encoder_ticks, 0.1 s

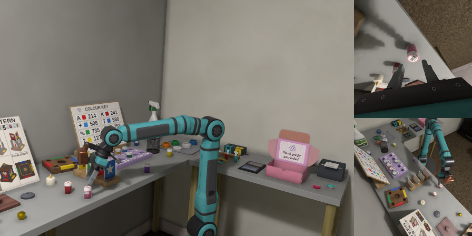R joints -77 -5 100 0 58 0, 210 629 1024, 10 43 -90, -97 23 0, 46. Camera -1062 1256 1609, 73 -65 -19, -66 -75 7
1175,1994,3191,2046,2709,2048,46

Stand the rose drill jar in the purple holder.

1173,1998,3196,2049,2699,2047,46
